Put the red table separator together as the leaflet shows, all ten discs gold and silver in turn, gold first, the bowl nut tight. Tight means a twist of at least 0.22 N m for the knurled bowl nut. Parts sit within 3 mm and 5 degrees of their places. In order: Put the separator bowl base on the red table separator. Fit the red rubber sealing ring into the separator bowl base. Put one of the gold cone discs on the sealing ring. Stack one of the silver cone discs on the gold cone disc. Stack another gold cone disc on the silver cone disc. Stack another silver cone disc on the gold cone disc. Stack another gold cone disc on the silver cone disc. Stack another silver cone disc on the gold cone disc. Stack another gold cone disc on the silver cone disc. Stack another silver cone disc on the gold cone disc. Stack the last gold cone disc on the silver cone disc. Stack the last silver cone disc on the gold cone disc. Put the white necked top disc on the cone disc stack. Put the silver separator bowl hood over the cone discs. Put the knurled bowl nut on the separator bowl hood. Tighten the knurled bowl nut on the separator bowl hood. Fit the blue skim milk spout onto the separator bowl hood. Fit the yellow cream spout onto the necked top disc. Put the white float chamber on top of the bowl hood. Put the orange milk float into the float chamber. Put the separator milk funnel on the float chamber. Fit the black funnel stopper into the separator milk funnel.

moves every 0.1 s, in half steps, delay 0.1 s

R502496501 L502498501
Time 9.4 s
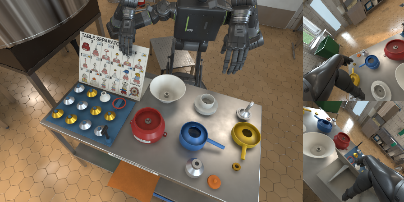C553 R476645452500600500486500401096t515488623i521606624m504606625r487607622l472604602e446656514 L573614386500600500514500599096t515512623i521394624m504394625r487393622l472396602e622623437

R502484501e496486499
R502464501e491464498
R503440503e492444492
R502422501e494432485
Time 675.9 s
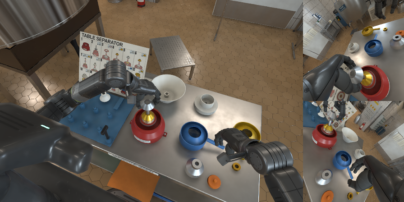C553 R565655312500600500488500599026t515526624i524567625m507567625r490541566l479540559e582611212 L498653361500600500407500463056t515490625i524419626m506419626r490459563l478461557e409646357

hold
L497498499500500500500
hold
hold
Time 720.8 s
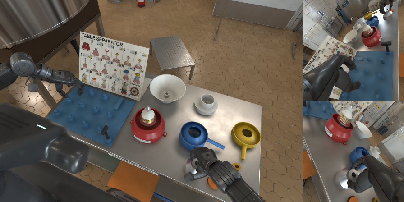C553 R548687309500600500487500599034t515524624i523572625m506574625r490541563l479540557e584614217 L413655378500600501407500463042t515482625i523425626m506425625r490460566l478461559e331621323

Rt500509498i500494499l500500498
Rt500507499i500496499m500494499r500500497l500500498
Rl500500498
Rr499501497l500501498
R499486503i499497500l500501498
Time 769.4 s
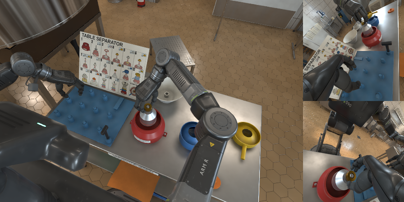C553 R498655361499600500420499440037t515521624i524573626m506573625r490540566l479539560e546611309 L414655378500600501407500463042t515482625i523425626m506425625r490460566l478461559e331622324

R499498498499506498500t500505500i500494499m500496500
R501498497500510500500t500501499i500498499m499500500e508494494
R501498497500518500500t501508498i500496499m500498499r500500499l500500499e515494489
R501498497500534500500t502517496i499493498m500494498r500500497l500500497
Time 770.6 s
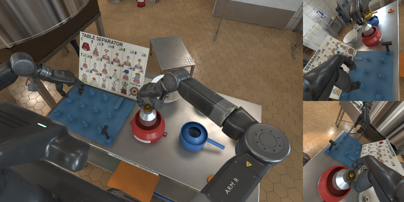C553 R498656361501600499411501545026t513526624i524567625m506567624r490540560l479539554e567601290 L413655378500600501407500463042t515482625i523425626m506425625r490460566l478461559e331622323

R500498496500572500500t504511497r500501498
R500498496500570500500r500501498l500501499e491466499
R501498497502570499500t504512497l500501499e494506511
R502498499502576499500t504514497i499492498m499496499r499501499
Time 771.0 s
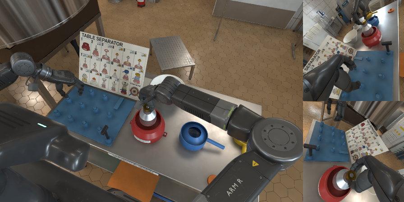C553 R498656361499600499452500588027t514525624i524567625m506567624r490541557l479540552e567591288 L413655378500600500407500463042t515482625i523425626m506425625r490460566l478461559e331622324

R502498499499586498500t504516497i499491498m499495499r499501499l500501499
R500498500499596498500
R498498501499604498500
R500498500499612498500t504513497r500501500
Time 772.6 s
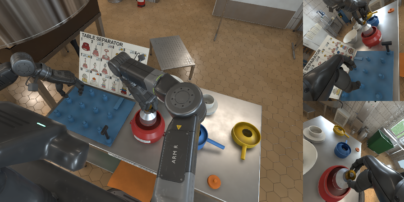C553 R498656361500600500582500443027t515525624i524568625m506567624r490543556l478542551e523593316 L413655378500600501407500463042t515482625i523425626m506425625r490460566l478461559e331622324

hold
Rt502512497m500496498
Rt502511497
Rt501507499i499495499m500498499
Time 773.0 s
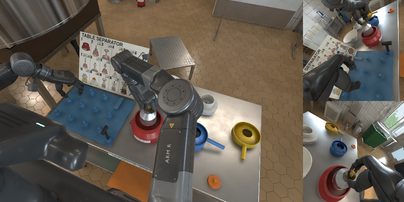C553 R498656361500600500573500431026t515526624i524568625m506567624r490543556l478542551e520590316 L413655378500600501407500463042t515482625i523425626m506425625r490460566l478461559e331622324

R501498497500496500500t500501500i500499500m500499500
R501498497500494500500t500499500i500501500m500501500
R501498497500490500500t500499500i500502500m500502500e505506502
R501498497500480500500t500498500i500502500m500502500e511514500
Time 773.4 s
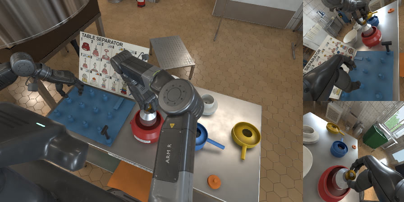C553 R498656361500600500575500434030t515524624i524569626m506568624r490543556l478542551e520590316 L413655378500600501407500463042t515482625i523425626m506425625r490460566l478461559e331622324

R501498497500464500500t500498500i500502500m500503500e519514498 Le500498500
R501498497500440500500t500497500i500503500m500503500e530520498
R501498497501414502500
R501498497501394502500r500499502l500499501e544466477
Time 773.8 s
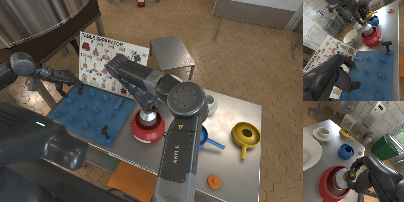C553 R498656361500600500593500463035t515522624i524573626m506572624r490543556l478542551e525593316 L413655378500600501407500463042t515482625i523425626m506425625r490460566l478461559e331622324

R501496497502386499500m500501501r500498506l501498505e548450469
R501498497502386499500r500499504l501498504
R501498497500386500500r500497504l500500504
R503498497500384500500i499500500r500498504l500499504
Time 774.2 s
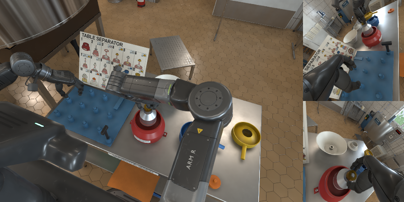C553 R497656361500600500594500534037t515521624i524573626m506573625r490542560l478540554e537586310 L413655378500600501407500463042t515482625i523425626m506425625r490460566l478461559e331621324

R501498497500384500500l501499504
R501498497500386500500
R501498497501390502500r500500502e577518441
R501498497501394502500r500501501l500500501
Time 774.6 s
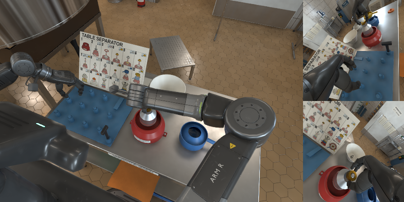C553 R497656361501600500526500597037t515521624i523574626m506573625r490539565l479539559e555587299 L413655378500600501407500463042t515482625i523425626m506425625r490460566l478461559e331622324

R502498499501406502500r500501501
R504498500501418502500
R503498501499424503500
R502498499499426503500
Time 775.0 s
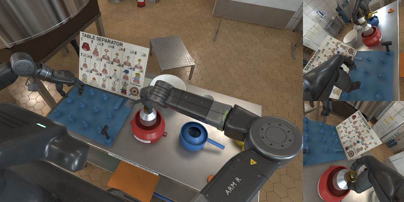C553 R497656361501600500460500592037t515521624i523574626m506573625r490540566l479539560e566591289 L413655378500600501407500463042t515482625i523425626m506425625r490460566l478461559e331621324

R502498499501428502500
R504498498500428500500
R504500498500422500500
R502500499500414500500
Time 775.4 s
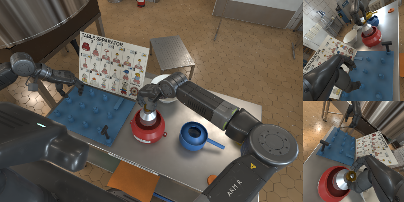C553 R498656361500600500423500564037t515521624i523574626m506573625r490540566l479539560e568600289 L413655378500600501407500463042t515482625i523425626m506425625r490460566l478461559e331621324

R502500499500406500500
R499498498500394500500
R499498498500386500500e424518567
R501498497500384500500
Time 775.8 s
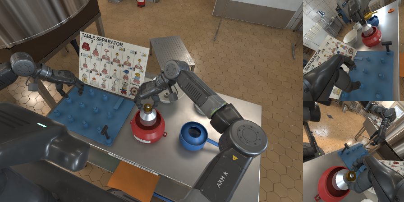C553 R498656361500600500400500500037t515521624i523574626m506573625r490540566l479539560e561610298 L413655378500600501407500463042t515482625i523425626m506425625r490460566l478461559e331621323

R501498497500406500500
R500498496500450500500
R503498497501484497500
hold
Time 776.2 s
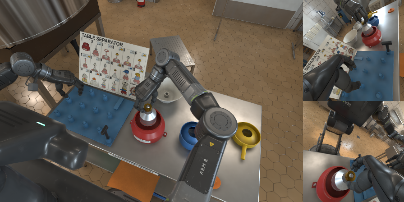C553 R497656361499600500420499440038t515520624i523574626m506573625r490540566l479539560e546612309 L413655378500600501407500463042t515482625i523425626m506425625r490460566l478461559e331621324

hold
R499498498500502500500t500505500i500494500m500495500
R499498498500504500500
R501498497500510500500t500501500i500495500m500495500
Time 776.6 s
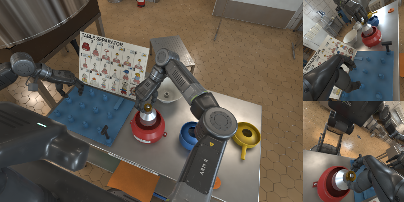C553 R497656361499600500420499441033t515522625i523570626m506570625r490540566l479539560e546611310 L413655378500600501407500463042t515482625i523425626m506425625r490460566l478461559e331622324

R501498497500516500500t500506499i500498499m500499499l500500499e512494493
R501498497500532500500t501512497i500496498m500497498r500500497l501500497
R501498497500550500500t501508498i500499499m500500499
R501498497500580500500i499497499m500499499r500500497l501501497e566496450
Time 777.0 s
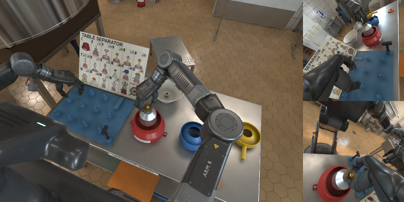C553 R498656361500600500412500452028t514524624i524568625m506567624r490540565l479539559e549611307 L413655378500600501407500463042t515482625i523425626m506425625r490460566l478461559e331621324

R501498497502604499500t502509498i499495499m500497499r500500497l501501497
R502498495502610499500t502512497i499493498m500495498
R500498496501604502500t503516496i499492498m500494498r500500497l500500498e552452443
R499496498501594502500t503518495i499491498m499494498l500500498
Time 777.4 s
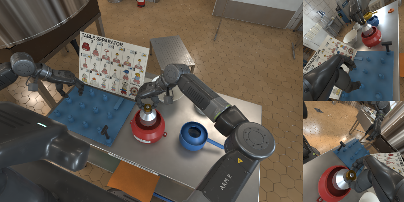C553 R498656361501600500403501526027t514525624i524568625m506567624r490540561l479540555e563609296 L414655378500600501407500463042t515482625i523425626m506425625r490460566l478461559e331621323

R499496498501582502500t504520495i498490498m499493498r500501497l500500498
R499496498503574501500t504519495l500501498e504436479
R501496497502570499500t504520495i498489497m500492498r500501498
R501498497500570500500t504518495i499490497r500501499e487454499
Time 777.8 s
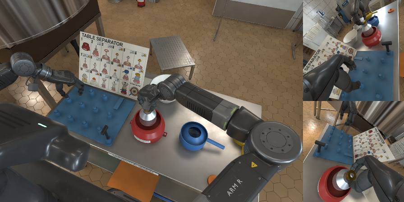C553 R498656361500600499430500571026t514526624i523567625m506567624r490541558l479540552e568596288 L413655378500600500407500463042t515482625i523425626m506425625r490460566l478461559e331622324

R501498497500570500500t504516496m500493498l500501499e488480507
R501498497502572499500t504514497i499491498m500494498r499501499
R499498498502582499500t503513497i499492498m500495498r499501499
R500498500500594500500t503513497i499493498m500496499r500501499
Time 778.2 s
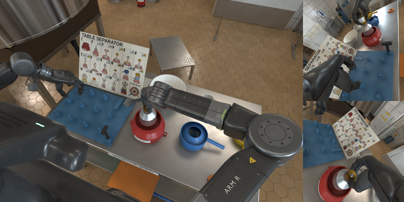C553 R498656361500600500481500598026t515526624i524567625m506566624r490542556l478542551e565589289 L413655378500600501407500463042t515482625i523425626m506425625r490460566l478461559e331621323

R500498500500604500500t503512497e434478554
R502498499499612498500t503511497
R502498499499620498500t503511498
R499498498499622498500i499494499e407500561
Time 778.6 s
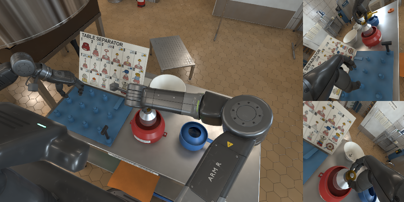C553 R498656361499600500555501584026t514525624i524567625m506566624r490543556l478542551e553586300 L413655378500600501407500463042t515482625i523425626m506425625r490460566l478461559e331622324

R498498496499594498500
R500498496499546498500
R501498497497514499500
Rt504510498m500496499
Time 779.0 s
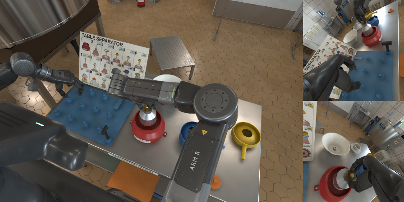C553 R498656361500600501590500544026t514526624i524568625m506567625r490543556l478542551e539586308 L413655378500600500407500463042t515482625i523425626m506425625r490460566l478461559e331622324

Rt504509498m500497499
hold
Rt501504499i499497499m500498499
R501498497500498500500t499500500i500499500m500499500
Rt500499500i500501500m500501500
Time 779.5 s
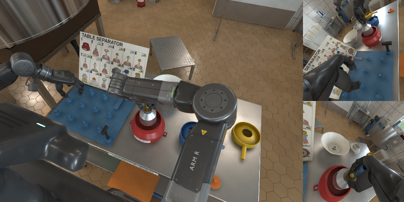C553 R498656361500600500590500544027t515525624i524568625m506567625r490543556l478542551e539587309 L413655378500600501407500463042t515482625i523425626m506425625r490460566l478461559e331622324

R501498497500498500500t500499500i500502500m500502500
R501498497500496500500t500498500i500502500m500503500
Rt500497500i500503500m500503500
R501498497501496502500t500497500i500503500m500503500
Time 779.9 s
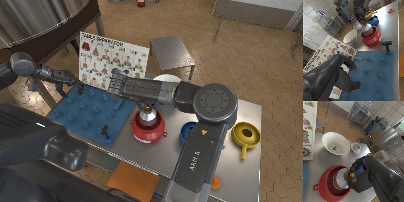C553 R497656361500600500589500546031t514523624i524570625m506570625r490543556l478542551e539586309 L413655378500600501407500463042t515482625i523425626m506425625r490460566l478461559e331622324

R501498497501492502500m500502500
R501498497500492500500
Rt501499500r500500503l500499503
Rr500499504
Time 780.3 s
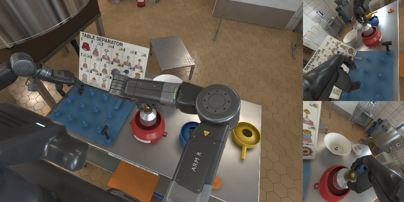C553 R497656361500600500587501550037t514521624i524573625m506573625r490543556l478542551e540586308 L413655378500600501407500463042t515482625i523425626m506425625r490460566l478461559e331622324

Rr500498507l501498506
hold
Rt500506500i500494500m501495500r500499506l501499505
Rt500512500i500489500m501490500
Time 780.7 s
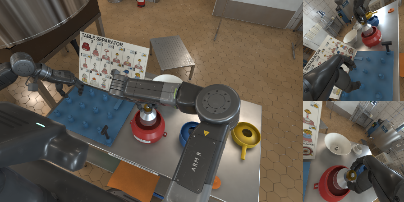C553 R497656361500600500587500550038t515520624i524573625m506573625r490541563l479539557e540586308 L413655378500600501407500463042t515482625i523425626m506425625r490460566l478461559e331622324

Rt500512500i500488500m500489500l500500502
Rt500504499i499498499m500499499
Rt502516494i498495497m499495496r500500497l500500498
R501500497t503528489i498489495m499490494
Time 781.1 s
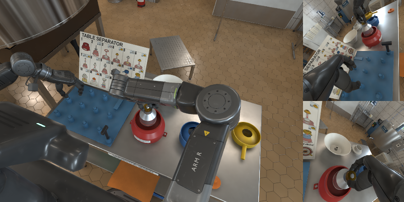C553 R498656361500600500587500550027t515524625i524566626m506568626r490540566l479539560e540586308 L413655378500600501407500463042t515482625i523425626m506425625r490460566l478461559e331622324

Rt503529489i498485495m499486494r500500497l501500497
Ri498484495m500485495r500500497l501501497
R501496497502512499500
R501496497500530500500r500500497l500500498
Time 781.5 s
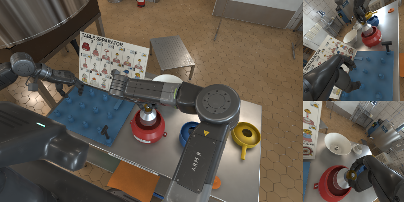C553 R498656361500600500587500550025t515528624i524567625m505568624r490540562l479539556e540586308 L413655378500600500407500463042t515482625i523425626m506425625r490460566l478461559e331622324

R501496497500544500500r500500497l500500498
R501496497500548500500e468506516
R501498497500548500500r500501497l500501498
R500498496500548500500e467504514
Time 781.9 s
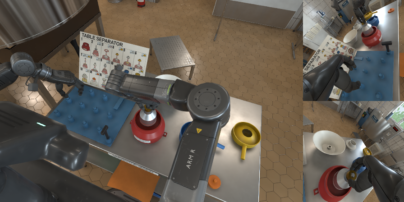C553 R498656361500600500597500524025t513528624i524567625m506569625r491540559l479540554e535588311 L413655378500600501407500463042t515482625i523425626m506425625r490460566l478461559e331622324

R500496496500538500500
R500496496500518500500t507528490r499501499l500501499
R500496496500506500500
hold
